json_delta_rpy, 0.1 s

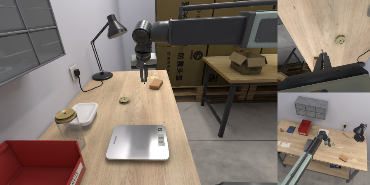R 749 -272 149, 4 -44 -90, 100 9 0, 5. Camera 715 415 439, 8 -88 -47, -100 -6 -6

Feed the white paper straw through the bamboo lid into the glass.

{"arm": {"position": {"x": 0.1, "y": 0.0, "z": 10.0}, "grip": 0.06}}
